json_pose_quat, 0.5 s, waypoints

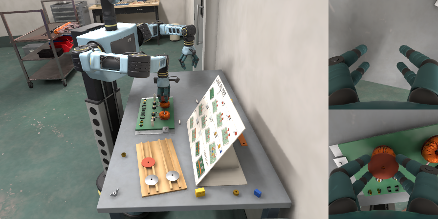R 285 87 69, 0 0 -100, 31 -95 0, 43, tips 18 -30 131, 19 29 130, -19 30 131, -19 -29 131. L 299 401 150, 0 0 -100, -69 -73 0, 56, tips 18 36 131, 19 -36 131, -19 -36 131, -19 35 131. Base. Camera 882 -922 713, -44 73 -53, 87 48 -6
{"right": {"position": [0.285, 0.087, 0.069], "rotation": [0.000, 0.988, 0.158, -0.002], "gripper": 0.043, "thumb": [0.018, -0.030, 0.131], "index": [0.019, 0.029, 0.130], "middle": [-0.019, 0.030, 0.131], "ring": [-0.019, -0.029, 0.131]}, "left": {"position": [0.299, 0.401, 0.150], "rotation": [0.000, -0.930, 0.368, 0.002], "gripper": 0.056, "thumb": [0.018, 0.036, 0.131], "index": [0.019, -0.036, 0.131], "middle": [-0.019, -0.036, 0.131], "ring": [-0.019, 0.035, 0.131]}, "base": [0.000, 0.000, 0.000]}

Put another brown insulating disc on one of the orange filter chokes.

{"right": {"position": [0.285, 0.087, 0.050], "gripper": 0.028, "thumb": [0.018, -0.024, 0.130], "index": [0.019, 0.022, 0.129], "middle": [-0.019, 0.021, 0.130], "ring": [-0.019, -0.022, 0.129]}, "left": {"index": [0.019, -0.037, 0.131]}}
